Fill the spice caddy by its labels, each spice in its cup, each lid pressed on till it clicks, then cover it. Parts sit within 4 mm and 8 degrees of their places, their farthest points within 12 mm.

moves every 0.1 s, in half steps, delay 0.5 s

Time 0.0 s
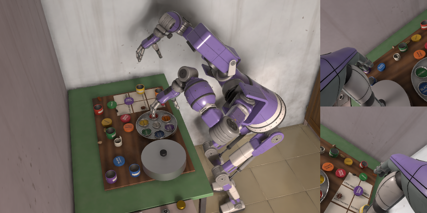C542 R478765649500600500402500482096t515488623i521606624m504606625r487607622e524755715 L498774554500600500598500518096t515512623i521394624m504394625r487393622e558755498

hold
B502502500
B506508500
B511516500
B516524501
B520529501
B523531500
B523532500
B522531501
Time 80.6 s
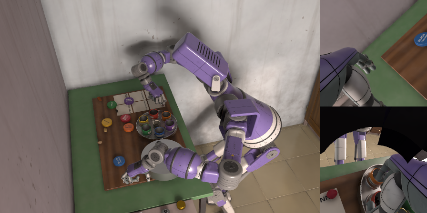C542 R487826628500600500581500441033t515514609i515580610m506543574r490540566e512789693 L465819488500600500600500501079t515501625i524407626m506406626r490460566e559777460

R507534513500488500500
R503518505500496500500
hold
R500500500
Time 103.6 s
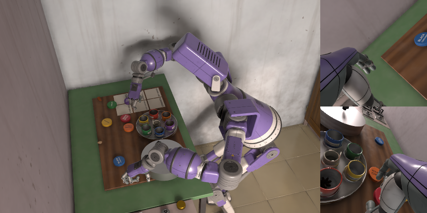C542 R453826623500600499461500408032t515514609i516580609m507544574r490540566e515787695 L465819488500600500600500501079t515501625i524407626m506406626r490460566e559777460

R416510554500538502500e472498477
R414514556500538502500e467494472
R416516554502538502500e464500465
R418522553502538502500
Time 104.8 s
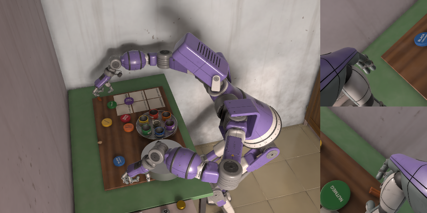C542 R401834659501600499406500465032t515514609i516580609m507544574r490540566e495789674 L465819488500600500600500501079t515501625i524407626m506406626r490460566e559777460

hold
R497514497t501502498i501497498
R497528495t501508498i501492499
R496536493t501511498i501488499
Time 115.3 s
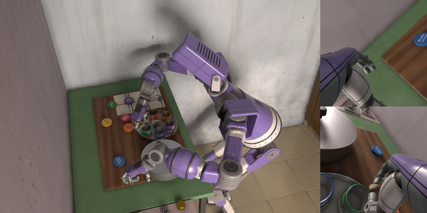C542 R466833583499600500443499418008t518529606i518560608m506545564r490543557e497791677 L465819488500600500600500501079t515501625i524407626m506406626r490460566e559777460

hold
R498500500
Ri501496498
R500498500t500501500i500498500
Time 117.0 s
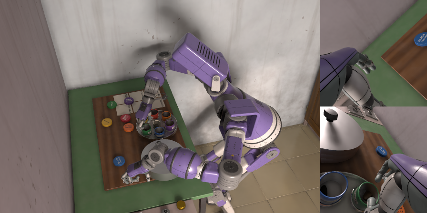C542 R470828585500600500445500416026t516518607i516574608m506543570r490541562e498788679 L465819488500600500600500501079t515501625i524407626m506406626r490460566e559777460

R511502512
hold
R500500500
hold
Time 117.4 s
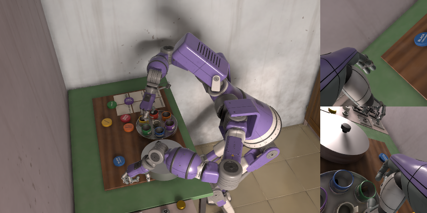C542 R478820593499600500460500408026t516518607i517575608m506544574r490540566e505784687 L465819488500600500600500501079t515501625i524407626m506406626r490460566e559777460

hold
hold
hold
Rt501499504i500503506m500500505
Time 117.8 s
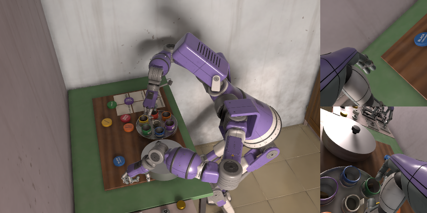C542 R480820595500600500463500407026t516518607i517575608m506544574r490540566e507785689 L465819488500600500600500501079t515501625i524407626m506406626r490460566e559777460

Rt502491512i501513514m499505522
Rt503481516i504523515m499527543
Rt498474511i506523509m500552543
Rt499480504i505512503m501554525
Rt498489500i503504500m501533506
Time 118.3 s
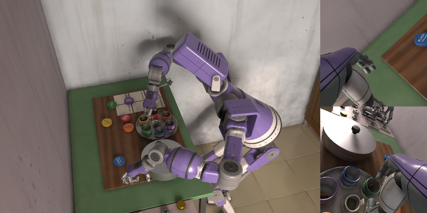C542 R480820595500600500463500407026t516518607i517576608m506543574r490540566e507784689 L465819488500600500600500501079t515501625i524407626m506406626r490460566e559777460

Rt499496499i502502499m501516500
hold
hold
Ri500501500
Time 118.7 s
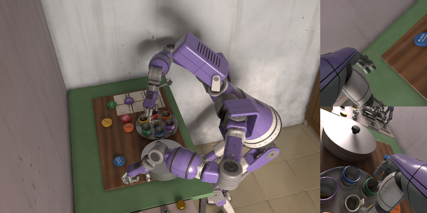C542 R480820595500600500463500407082t517495624i521603625m505581624r490540566e507784689 L465819488500600500600500501079t515501625i524407626m506406626r490460566e559777460

R500502500500498500500t500508502i500492501m500496500
R502506502500496500500t500513502i500486502m500490500
R505510503500496500500t500514501i500486500m500488500
R507512505i500489500m500488500
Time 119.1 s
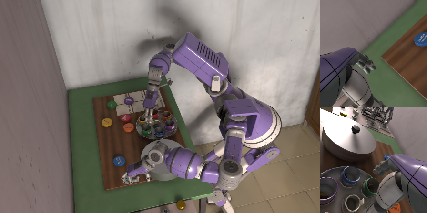C542 R480820595500600500463500407096t515488623i524605624m506606625r490540566e507784689 L465819488500600500600500501079t515501625i524407626m506406626r490460566e559777460

R507514505i500490500m500488500
R507516505i500495500m500489500
R507516505t500502498i500496500m500495500
R507516505m500496500
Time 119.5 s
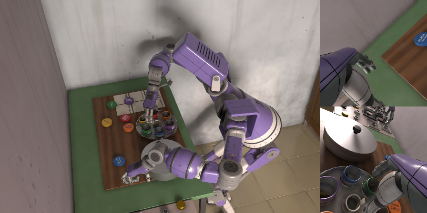C542 R481821595500600500465500406077t515501625i524590625m506595625r490540566e507785689 L465819488500600500600500501079t515501625i524407626m506406626r490460566e559777460

R507514503t500505500m500498500
R507512503t500501500m500499500
R505512503t500505500i500498500m500498500
R505510503t500503500i500500499m500499500
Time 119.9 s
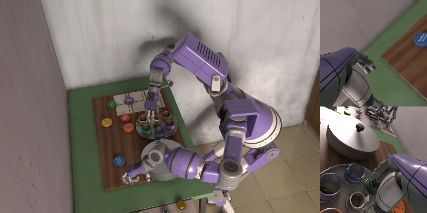C542 R482825596500600500465500406063t515505624i524583625m506584625r490540566e509786690 L465819488500600500600500501079t515501625i524407626m506406626r490460566e559777460

R504508501t500504500i500498500m500498500
Rt500501500i500501500m500501500
hold
hold
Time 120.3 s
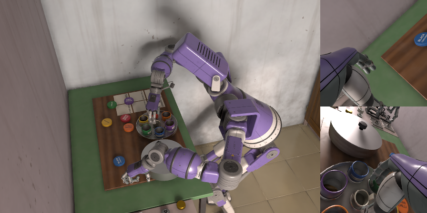C542 R483827597500600500465500406058t515509624i524582626m506582625r490540566e510787691 L465819488500600500600500501079t515501625i524407626m506406626r490460566e559777460

hold
R500514500500496500500t500504500i500496500m500496500
R500528500i500498500m500498500
R500534500t500508499i500496500m500496499r500500498
R500534500500502500500t499500500i500499500m500499500r500500501
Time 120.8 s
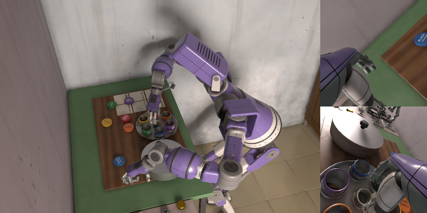C542 R484828597500600500465500406055t515512624i524582625m506582625r490540566e510787692 L465819488500600500600500501079t515501625i524407626m506406626r490460566e559777460

R500528500500504500500t500504500i500497500m500497500r501500500
R500518500500506500500t500498500i500499500m500499500r500500501
Rt500499500
Ri500501500m500501500
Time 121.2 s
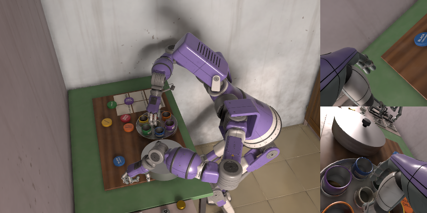C542 R484833597500600500467500406048t515516624i524579625m506579625r490540565e511789692 L465819488500600500600500501079t515501625i524407626m506406626r490460566e559777460

hold
Rm500501500
hold
Rm500502500
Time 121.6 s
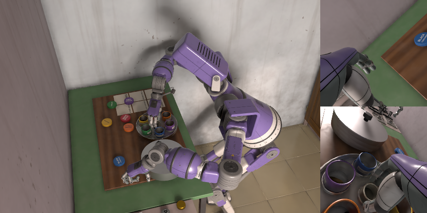C542 R484837597500600500464500407045t515517624i524577625m506577625r490540566e511791692 L465819488500600500600500501079t515501625i524407626m506406626r490460566e559777460

Rt500503500i500497500m500498500
Rt500508500i500492500m500492500
Rt500502500i500499500m500499500
Rt500506500i500498500m500498500r500500499
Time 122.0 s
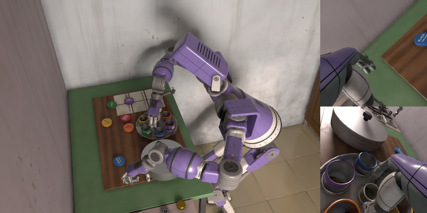C542 R484837597500600500464500407047t515516624i524578625m507577625r490540566e511791692 L465819488500600500600500501079t515501625i524407626m506406626r490460566e559777460

Rt501509498i500497499m500497499r500500497
Rt501511498i499495499
Rt501510498m500496499r500500497
Rt501510498i499495499m500496499r500500497
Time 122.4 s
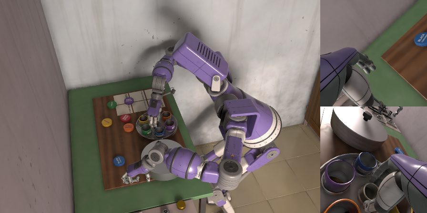C542 R484837597500600500464500407038t515520624i524573625m507573625r490540566e511791692 L465819488500600500600500501079t515501625i524407626m506406626r490460566e559777460

hold
Rr500501497
Rr500501497
hold
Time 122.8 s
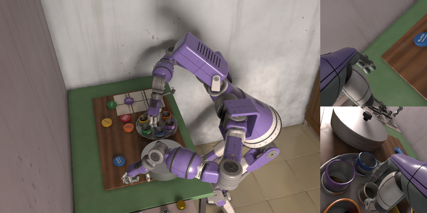C542 R484837597500600500464500407035t515523624i523573625m507572625r490540563e511791692 L465819488500600500600500501079t515501625i524407626m506406626r490460566e559777460

Rr500501498
hold
hold
R500500498500488500500r500501499
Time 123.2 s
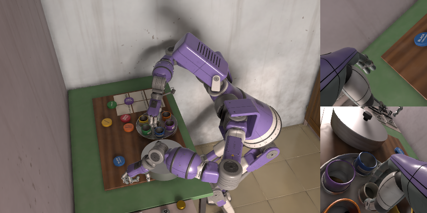C542 R484837597500600500464500407034t515523624i523572625m507572625r490541558e511791692 L465819488500600500600500501079t515501625i524407626m506406626r490460566e559777460

R500500500500476500500e495490497
R500500500500470500500
R500500500500472500500
R500500500500482500500
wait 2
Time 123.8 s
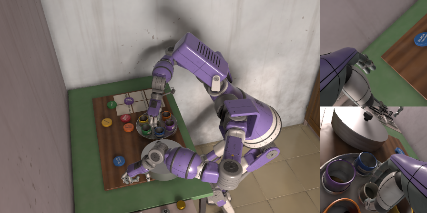C542 R484837597500600500472500404034t515523624i523572625m507572625r490543556e511790691 L465819488500600500600500501079t515501625i524407626m506406626r490460566e559777460

R500500500500500500500t500508499i500496500
Rt500503500i500499500m500499500
Rt500499500i500501500m500501500
Rt500499500
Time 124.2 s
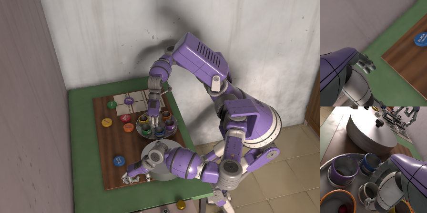C542 R484837597500600500485500401034t515523624i523572625m507572625r490543556e510790691 L465819488500600500600500501079t515501625i524407626m506406626r490460566e559777460

Rt500498500i500502500m500502500
Rt500498500i500503500m500503500
Rt500495500i500505500m500505500r500499501
Rt500495500r500499505
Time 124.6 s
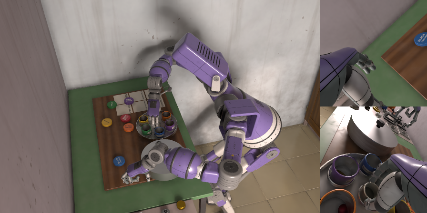C542 R484837597500600500485500401036t515522624i523573625m507572625r490543556e510790691 L465819488500600500600500501079t515501625i524407626m506406626r490460566e559777460

Rm500503500r500499505
Rt500498500r500499505
Rr500499505
hold
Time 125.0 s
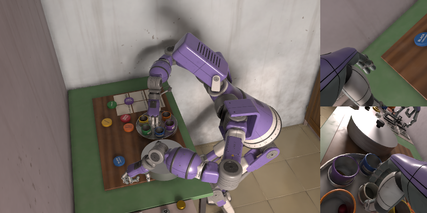C542 R484837597500600500485500401043t515519624i523577625m507576625r490543556e510790691 L465819488500600500600500501079t515501625i524407626m506406626r490460566e559777460

Rr500499503
R500498500500504500500
R500492500500508500500
R500476500500512500500
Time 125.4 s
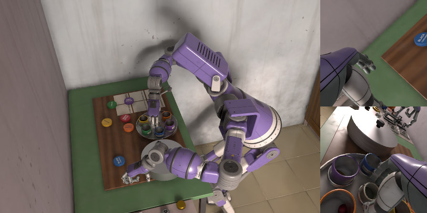C542 R484837597500600500485500401049t515515624i523579625m507579625r490541562e510790691 L465819488500600500600500501079t515501625i524407626m506406626r490460566e559777460

R500460500500512500500
R494450501500514500500
R487452505500514500500
R491470504
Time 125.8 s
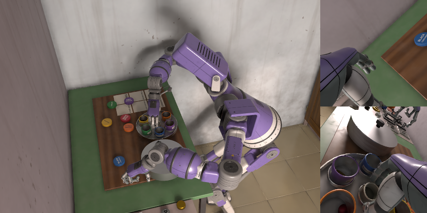C542 R484837597500600500483500401049t515515624i523579625m507579625r490540566e510790691 L465819488500600500600500501079t515501625i524407626m506406626r490460566e559777460

hold
R500500500
hold
R498500500t500497500i500503500m500503500
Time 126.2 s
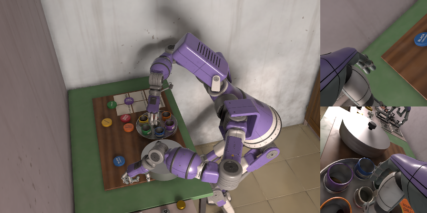C542 R483828597500600500474500404049t515515624i523579625m507579625r490540566e510786691 L465819488500600500600500501079t515501625i524407626m506406626r490460566e559777460

R487496505t500491500i500509500m500508500
R472490510500502500500t500486500i500514500m500513500
R453490519t500483500i500516500m500516500
R436492525500502500500i500511500m500512500
R423496530500502500500i500506500
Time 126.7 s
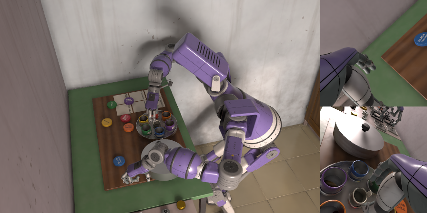C542 R482825598500600500472500404052t515513624i523581625m507581625r490540566e510786691 L465819488500600500600500501079t515501625i524407626m506406626r490460566e559777460

R415498533
R413502534500504500500e485498487
R413506534e482498484
R417516533500504502500
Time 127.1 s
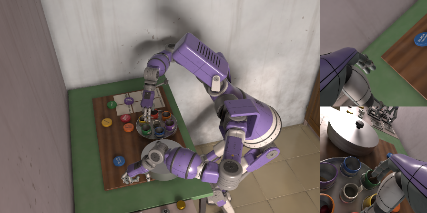C542 R473824601500600500471500404086t515496624i523597625m507597625r490540566e509786691 L465819488500600500600500501079t515501625i524407626m506406626r490460566e559777460

R421528530
R434538525
R447542520
R468536513500502502500
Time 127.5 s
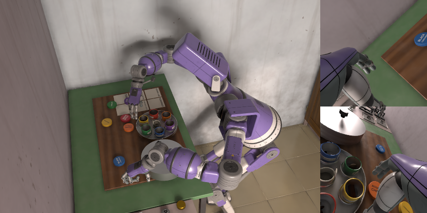C542 R454824608501600500469500405090t515494624i524600625m507599625r490540566e506786688 L465819488500600500600500501079t515501625i524407626m506406626r490460566e559777460

R483526508
R493514504
hold
hold
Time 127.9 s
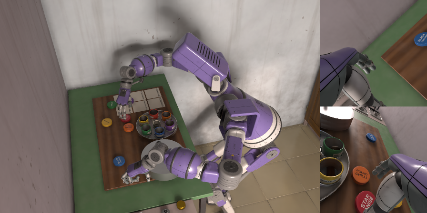C542 R440831614500600500468500405090t515494624i524600625m507599625r490540566e502789683 L465819488500600500600500501079t515501625i524407626m506406626r490460566e559777460

hold
R502512500t500506500i500494500m499494500
R504526499t500512500i500489500m499488500
R506532499t500512500i500488500m500487500
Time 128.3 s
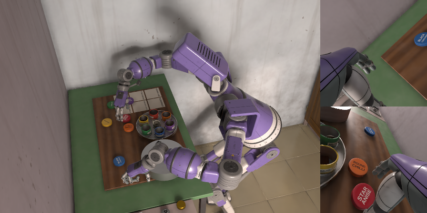C542 R437835615500600500467500406090t515494624i524600625m507599625r490540566e502791683 L465819488500600500600500501079t515501625i524407626m506406626r490460566e559777460

R504530499t500511500i500489500m500488500
R502522500t500512500i500488500m500488500
R500512500t500511500i500488500m500489500
Rt500499500i500495500m500501500
R500502500t501504500i500500499m500499500
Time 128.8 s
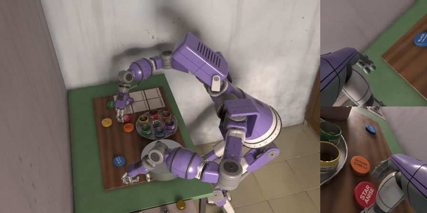C542 R438839615500600500467500406068t515505624i523589625m506588625r490540566e502793683 L465819488500600500600500501079t515501625i524407626m506406626r490460566e559777460

Rt501511499i500498499m500497499r500500497
Rt501516498i499495499m500493498
Ri499494500r500500497
Rt501515499i499492500m500492499r500500497
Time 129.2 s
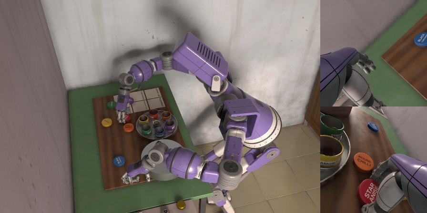C542 R438842615500600500467500406055t515510625i524579626m506580625r490540566e502794683 L465819487500600500600500501079t515501625i524407626m506406626r490460566e559777460

R500500498
R502490498t501515498r500500497
R504476499502498500500r500501497e498484502
R510456500504494499500e499474504
R522442499503490497500r500501498
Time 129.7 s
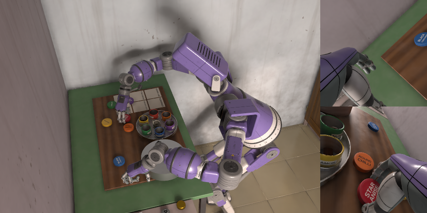C542 R438842615500600500467500406052t515513624i524580625m506579625r490540562e502794683 L465819488500600500600500501079t515501625i524407626m506406626r490460566e559777460

R540436495505482497500
R554440496510476498500i499492499r500501498
R562452494512472497500
R566470493512470497500
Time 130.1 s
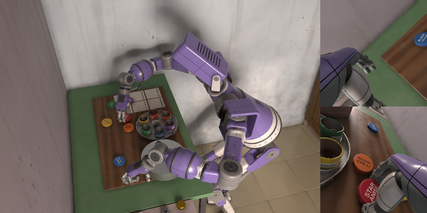C542 R439839615500600501468501405052t515513624i524580626m506579625r490541559e502791683 L465819488500600500600500501079t515501625i524407626m506406626r490460566e559777460

R568486493512468497500
R569496495512468499500
R569502495514468499500
R567504495512470499500e503490503
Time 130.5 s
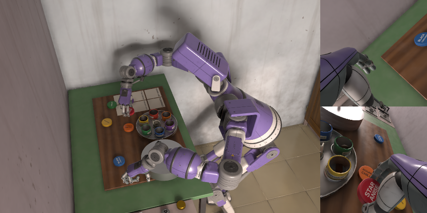C542 R450825614501600507484508402051t515513624i524580626m506579625r490542556e503786685 L465819488500600500600500501079t515501625i524407626m506406626r490460566e559777460

R558506495510474500500
R550508495508478500500
R538508496506484501500
R526506498504488501500
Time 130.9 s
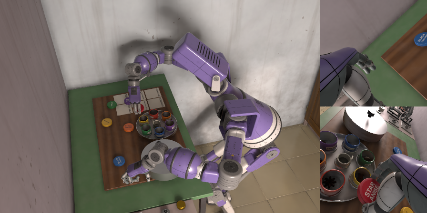C542 R463823613498599516505516401051t515513624i524579626m506579625r490542556e504785686 L465819488500600500600500501079t515501625i524407626m506406626r490460566e559777460

R512504499
hold
hold
hold
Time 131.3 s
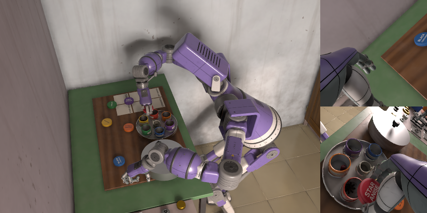C542 R475825612494597523524523406051t515513624i524579626m506579625r490542556e505784687 L465819488500600500600500501079t515501625i524407626m506406626r490460566e559777460

R511512504
R520522508500500498500
R516524507
R505516503
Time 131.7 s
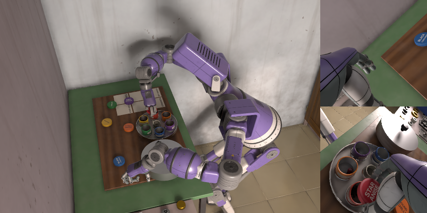C542 R477825612493597523526524407051t515513624i524579626m506579625r490542556e505784687 L465819488500600500600500501079t515501625i524407626m506406626r490460566e559777460

R499512506
R496508511
R496508511487500497500
R498508509474500494500
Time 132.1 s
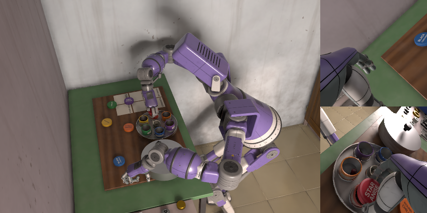C542 R480829613494597523526524406051t515513624i524579626m506579625r490542556e507785688 L465819488500600500600500501079t515501625i524407626m506406626r490460566e559777460

R499510506469500490500
R499508504472500492500
R498506502481500496500
hold
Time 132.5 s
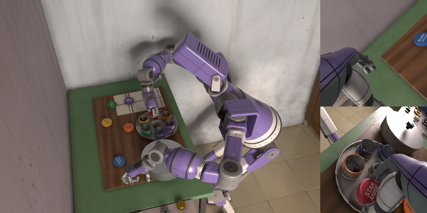C542 R479831615495598520526521406051t515513624i524579626m506579625r490542556e509786690 L465819487500600500600500501079t515501625i524407626m506406626r490460566e559777460

hold
hold
Rt500511499i499494499m500494499r500501500
R500502500t500504500i500498500m500498500
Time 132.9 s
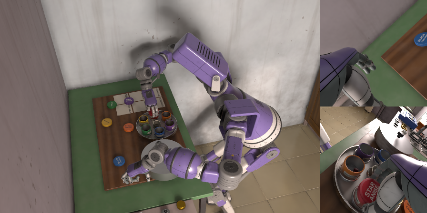C542 R479833615500600501527501404051t515513624i524580626m506579625r490542556e515788695 L465819488500600500600500501079t515501625i524407626m506406626r490460566e559777460

R500500500t500499500i500501500m500501500r500499500
R500496500t500499500i500501500m500501500r500499500
R502484498506500501500t500499500i500502500m500502500
R503474497513500503500t500498500i500502500m500502500
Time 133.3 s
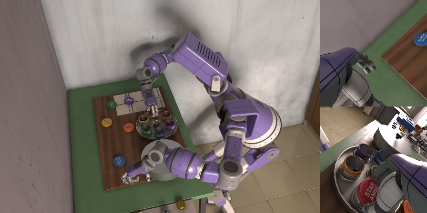C542 R479833615500600500527500404051t515513624i524580625m506579625r490542556e515788695 L465819488500600500600500501079t515501625i524407626m506406626r490460566e559777460

R501466504520500506500t500495500i500505500m500506500r500500502
R498468517522500505500t500493500i500507500m500508500r500499505
R491482535519500504500t500495500i500506500r500499505e498478500
R488500546513500503500r500499506e512488510
